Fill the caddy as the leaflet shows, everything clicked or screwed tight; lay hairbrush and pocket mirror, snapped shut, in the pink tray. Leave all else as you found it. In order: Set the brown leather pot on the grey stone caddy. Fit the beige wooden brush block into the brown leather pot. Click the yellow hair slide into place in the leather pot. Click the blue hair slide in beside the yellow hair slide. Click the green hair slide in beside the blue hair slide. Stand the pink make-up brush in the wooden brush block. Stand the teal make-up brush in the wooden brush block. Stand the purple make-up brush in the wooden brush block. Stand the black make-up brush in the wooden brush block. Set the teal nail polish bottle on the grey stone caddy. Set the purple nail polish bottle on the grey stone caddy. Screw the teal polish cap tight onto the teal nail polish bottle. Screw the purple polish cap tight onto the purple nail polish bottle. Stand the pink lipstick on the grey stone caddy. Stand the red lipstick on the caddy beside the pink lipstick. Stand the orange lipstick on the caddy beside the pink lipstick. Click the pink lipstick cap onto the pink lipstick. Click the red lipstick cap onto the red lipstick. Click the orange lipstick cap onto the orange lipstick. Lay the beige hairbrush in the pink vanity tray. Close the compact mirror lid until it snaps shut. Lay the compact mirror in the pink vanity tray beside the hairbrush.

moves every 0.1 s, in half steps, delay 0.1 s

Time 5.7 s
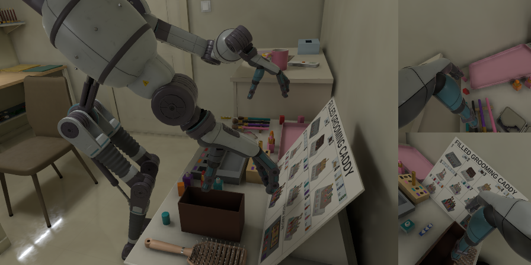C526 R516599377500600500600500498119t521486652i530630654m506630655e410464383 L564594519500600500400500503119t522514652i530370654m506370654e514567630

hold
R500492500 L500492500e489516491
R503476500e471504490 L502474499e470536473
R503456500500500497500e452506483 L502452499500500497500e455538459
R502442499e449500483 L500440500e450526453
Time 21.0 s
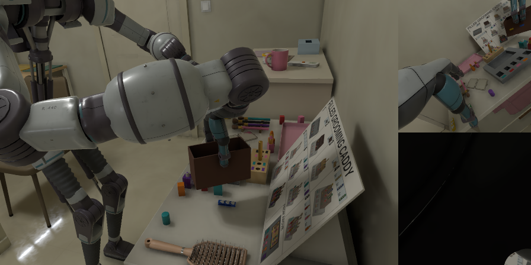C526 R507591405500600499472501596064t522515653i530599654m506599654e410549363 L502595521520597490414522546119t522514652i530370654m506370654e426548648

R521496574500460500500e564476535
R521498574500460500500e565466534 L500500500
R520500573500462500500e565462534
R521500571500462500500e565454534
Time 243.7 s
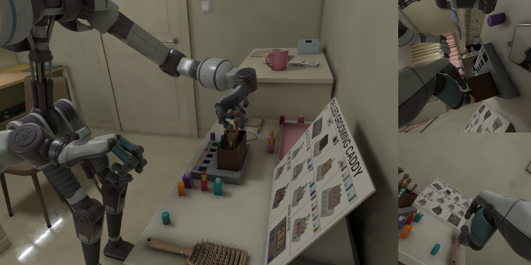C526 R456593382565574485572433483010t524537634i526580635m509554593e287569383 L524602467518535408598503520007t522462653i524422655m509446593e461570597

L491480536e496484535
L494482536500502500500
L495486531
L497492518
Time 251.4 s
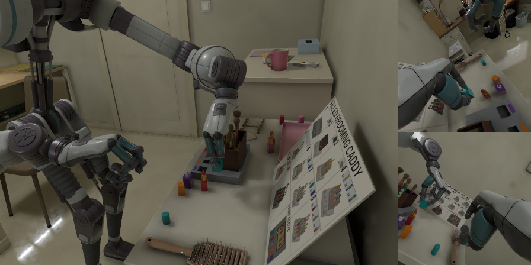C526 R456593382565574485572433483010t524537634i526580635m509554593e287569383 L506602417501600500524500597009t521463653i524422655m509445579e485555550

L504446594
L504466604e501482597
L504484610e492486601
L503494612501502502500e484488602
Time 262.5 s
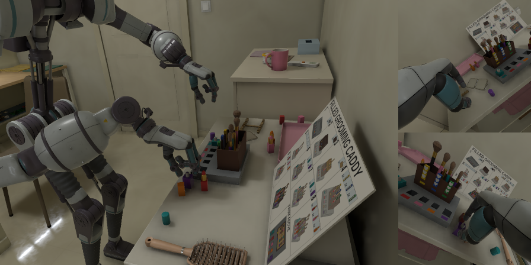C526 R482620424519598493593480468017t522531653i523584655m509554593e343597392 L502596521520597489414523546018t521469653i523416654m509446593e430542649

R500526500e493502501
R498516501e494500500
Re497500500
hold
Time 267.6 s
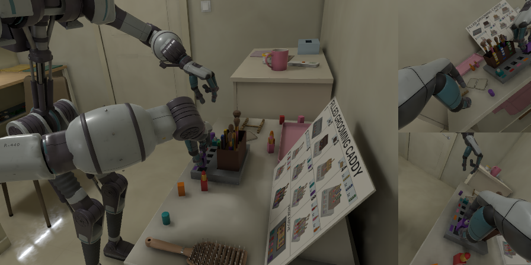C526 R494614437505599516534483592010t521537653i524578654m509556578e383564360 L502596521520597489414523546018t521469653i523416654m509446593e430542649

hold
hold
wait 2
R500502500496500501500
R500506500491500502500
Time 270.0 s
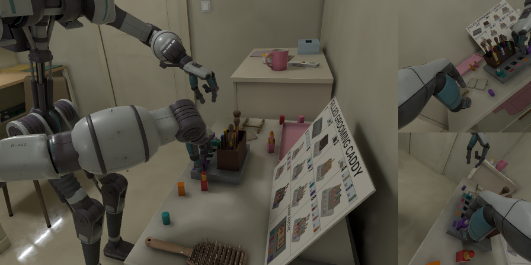C526 R494620437504600509534490593010t521537653i524578654m509556578e385565361 L502596521520597489414523546018t521469653i523416654m509446593e430542649

Rt501503499i501497499
Rt500499500i500501500
hold
Rt500499500
Ri500501500
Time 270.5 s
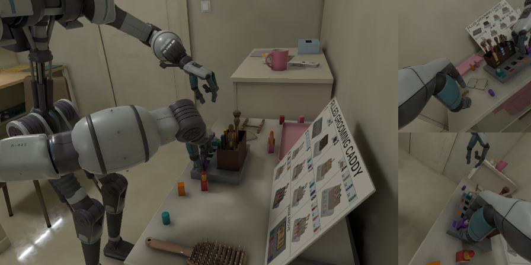C526 R494620437504600509534490593012t521535653i524579654m509556578e385565361 L502596521520597489414523546018t521469653i523416654m509446593e430542649

Rt500498500i500503500
Rt500497500
Rt500498500i499502500m500499502
Ri499502500m500499507
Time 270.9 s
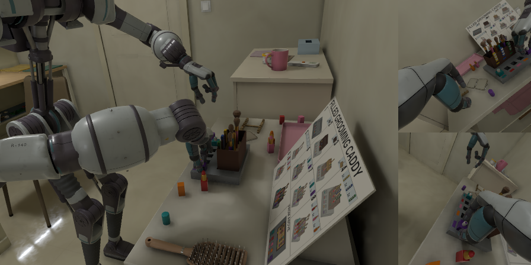C526 R494620437504600509534490593015t521533653i524582654m509556578e385565361 L502596522520597489414523546018t521469653i523416654m509446593e430542649

Rm500500507
Rt500499500i500502500m500499505
Rm500500503
Rm500500503
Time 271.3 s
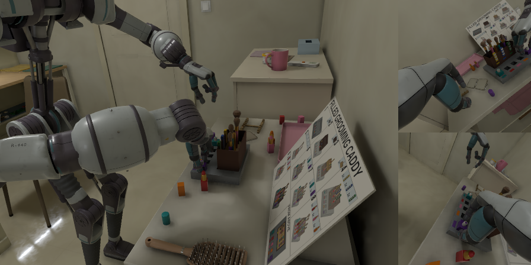C526 R494620437504600509534490593017t521532653i523584654m509555585e385565361 L502596522520597489414523546018t521469653i523416654m509446593e430542649

R500498500m500500503
R500482500m500500503
R500466500m500500503
R500456500m500500503
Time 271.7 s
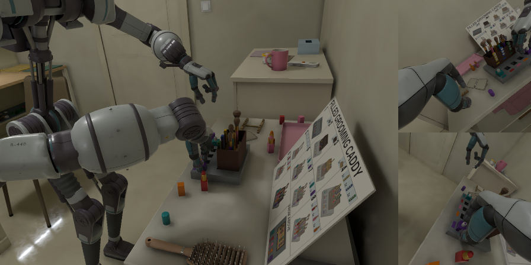C526 R494616436504599509534490593018t521531653i523585654m509554590e385563360 L502596521520597489414523546018t521469653i523416654m509446593e430542649

R497460500
R500472500m500500502
R500484500
hold
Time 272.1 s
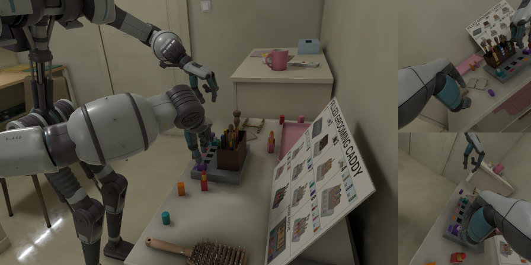C526 R494610437504600509534490593018t521531653i523585654m509554592e385562359 L502596522520597489414523546018t521469653i523416654m509446593e430542649

hold
hold
R490500479498504501500t500498500i499502500 L523500499
R478500456498506501500e470480473 L545500501
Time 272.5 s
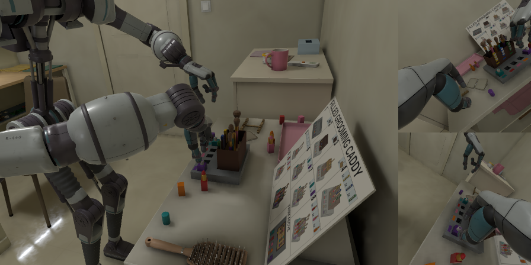C526 R494610436504600509534490593018t521531653i523585654m509554593e385561359 L502596521520597489414523546018t521469653i523416654m509446593e430542649

R467500431497508503500 L558498501
R461500417497510503500 L557498499
R455500410497510503500 L548498498
R451502405495508504500 L537500500
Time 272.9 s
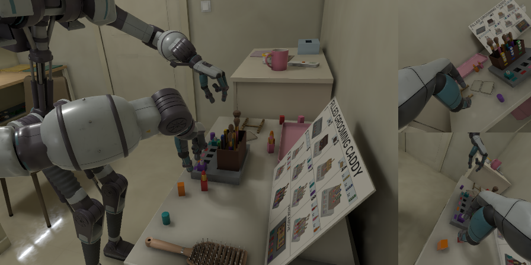C526 R486610419503600506541493591021t521530653i522587655m509554593e373555350 L515596521519597489414522546018t521469653i523416654m509446593e435544646

R452502407494508502500 L523500502
R456502411496508501500 L511500501
R460506419497508503500
R464508426497508503500
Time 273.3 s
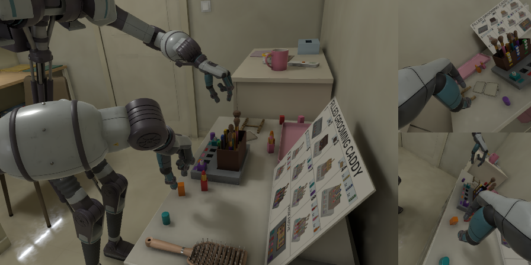C526 R476611401502600503546496589021t521529653i522587654m509554593e360547344 L518596522520597489414523546018t521469653i523416654m509446593e436545645

R469512435497508503500e462468483
R473514444497506503500e469472485
R480514454497506503500
R483514467497504503500 L500502500
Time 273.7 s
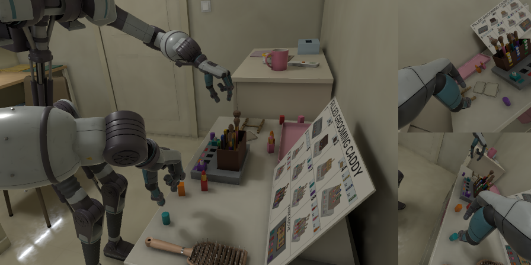C526 R471613389500600501551499586021t521529653i522587654m509554593e353542341 L518596522520597489414523546018t521469653i523416654m509446593e436545645

R490508479
R495504491
R499502498500502500500
R500500500
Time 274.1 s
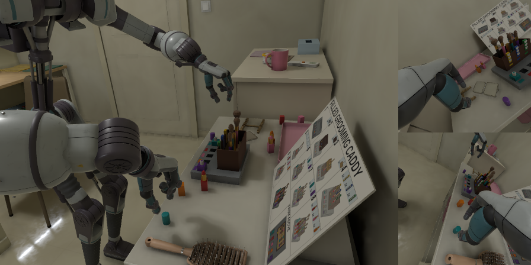C526 R469614386500600500551500586021t521529653i522587654m509554593e351541341 L518596522520597489414523546018t521469653i523416654m509446593e436545645

hold
hold
R500518500
R500536497
R499544498
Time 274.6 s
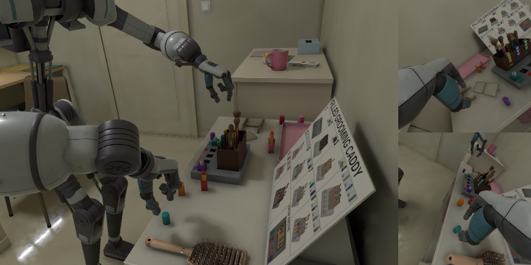C526 R469617386500600500552500585021t521529653i522587654m509554593e351542341 L518596522520597489414523546018t521469653i523416654m509446593e436545645

R502540499
R500534500
R498526501
R500514500
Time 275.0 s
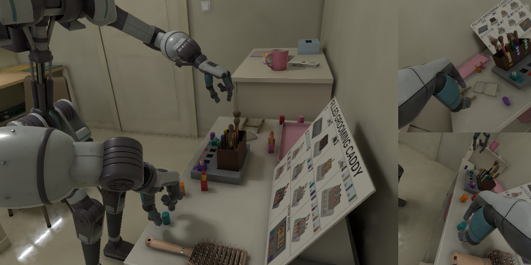C526 R469625386500600501552500585021t521529653i522587654m509554593e352546343 L518596522520597489414523546018t521469653i523416654m509446593e436545645

hold
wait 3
Rt500501500i500499500
Rt500504500i500496500
hold
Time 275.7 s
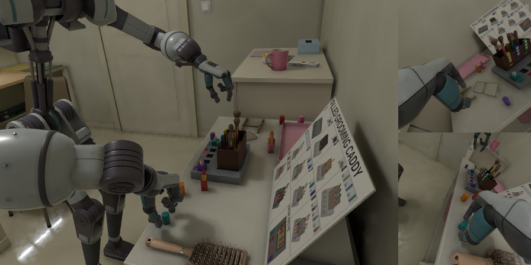C526 R469626386500600500552500585020t521530653i522586655m509554593e352546343 L518596522520597489414523546018t521469653i523416654m509446593e436545645

Rt500504500i500496500
Rt500503500i500496500
Rt500503500i500496500
Rt500503500i500496500
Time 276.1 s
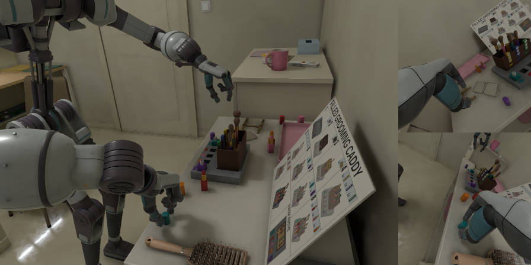C526 R469626386500600500552500585012t521535653i523581655m509554593e352546343 L518596522520597489414523546018t521469653i523416654m509446593e436545645

Rt500503500i500496500
Rt500503500i500496500
Rt500503500i501495500
Rt501500500i500499500
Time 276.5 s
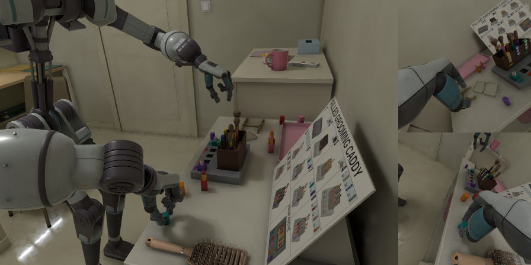C526 R469626386500600500552500585007t521538653i523577655m509554593e352546343 L518596522520597489414523546018t521469653i523416654m509446593e436545645

Rt501504499i501495498m500500498
Rt501509498i501491497m500499496
Rt501511497i502490497
Rt501511497i502490497m500500496
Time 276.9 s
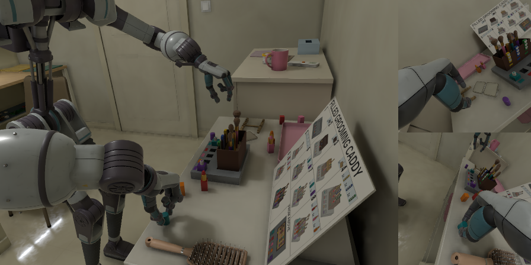C526 R469626386500600500552500585006t522538653i524575654m509554590e352546343 L518596522520597489414523546018t521469653i523416654m509446593e436545645

Rt501511497m500500496
Rm500500496
Rm500500496
hold
